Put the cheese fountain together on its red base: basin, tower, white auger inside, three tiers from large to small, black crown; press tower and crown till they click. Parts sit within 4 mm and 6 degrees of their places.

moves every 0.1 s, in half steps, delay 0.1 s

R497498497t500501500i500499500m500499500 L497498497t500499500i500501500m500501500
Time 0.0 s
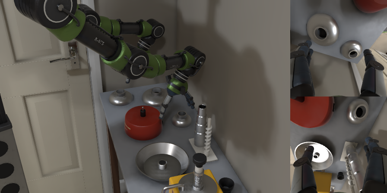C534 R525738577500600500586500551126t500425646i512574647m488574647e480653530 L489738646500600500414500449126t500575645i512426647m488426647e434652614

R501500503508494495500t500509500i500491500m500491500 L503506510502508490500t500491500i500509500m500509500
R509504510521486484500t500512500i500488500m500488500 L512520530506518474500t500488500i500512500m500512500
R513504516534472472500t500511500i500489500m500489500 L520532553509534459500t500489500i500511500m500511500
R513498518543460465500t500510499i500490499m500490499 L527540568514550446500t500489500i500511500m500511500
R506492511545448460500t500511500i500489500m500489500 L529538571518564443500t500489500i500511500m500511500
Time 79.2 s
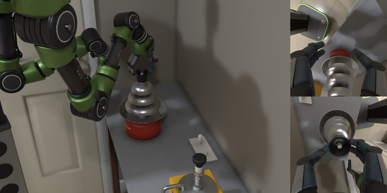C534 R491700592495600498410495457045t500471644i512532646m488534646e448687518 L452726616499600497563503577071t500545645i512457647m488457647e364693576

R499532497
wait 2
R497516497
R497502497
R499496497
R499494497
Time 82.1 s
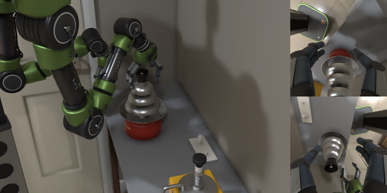C534 R493695564494600497410494457089t500446645i512553647m488553647e444692502 L453726616499600497563503577071t500545645i512457647m488457647e364693576

hold
hold
hold
hold
hold
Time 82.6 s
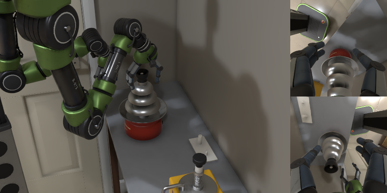C534 R493695564494600497410494457089t500446645i512553647m488553647e444692502 L453726616499600497563503577071t500545645i512457647m488457647e364693576

hold
hold
hold
hold
hold
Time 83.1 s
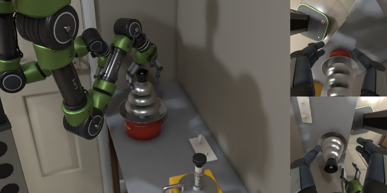C534 R493695564494600497410494457089t500446645i512553647m488553647e444692502 L453726616499600497563503577071t500545645i512457647m488457647e364693576

done
